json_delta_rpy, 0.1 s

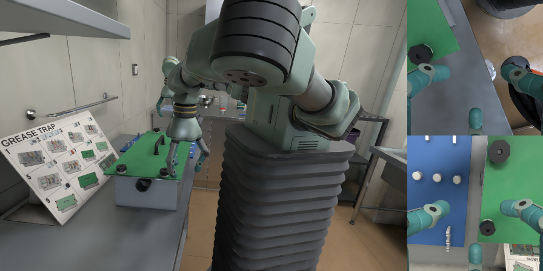R 387 -425 245, 1 1 -100, 67 74 1, 66, tips 0 -41 146, 36 20 146, -36 21 147. L 391 101 219, 1 0 -100, -99 16 -1, 67, tips 0 42 147, 36 -20 147, -36 -20 147. Base. Camera 469 618 492, -24 -92 -32, -97 23 7

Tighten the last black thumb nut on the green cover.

{"right": {"position": {"x": -7.3, "y": -0.6, "z": 2.7}, "grip": 0.47}, "left": {"position": {"x": -3.9, "y": 7.6, "z": 1.0}}}
